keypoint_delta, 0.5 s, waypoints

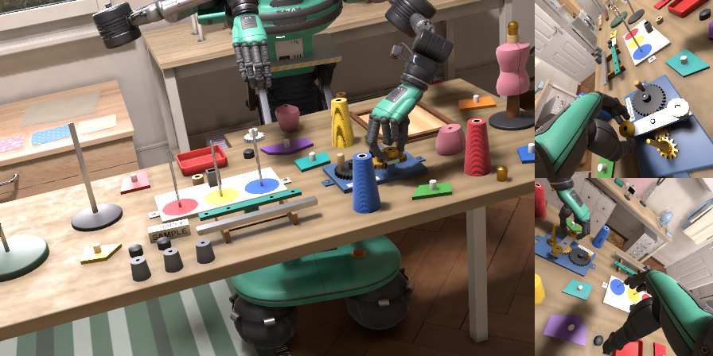R -78 466 1550, -1 100 -1, 11 -1 -99, 96, tips 15 -12 123, 21 106 124, 4 106 125, -13 107 122, -28 104 102. L 170 603 1363, -1 100 0, 90 1 43, 33, tips 15 -23 124, 24 -71 125, 6 -71 126, -10 -40 66, -21 -40 59. Camera 671, -6 42 91, 99 14 0

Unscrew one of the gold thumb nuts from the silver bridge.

R500500500 L499501500489499496513499504t501489499i499506500m500508498r500500500l500500500
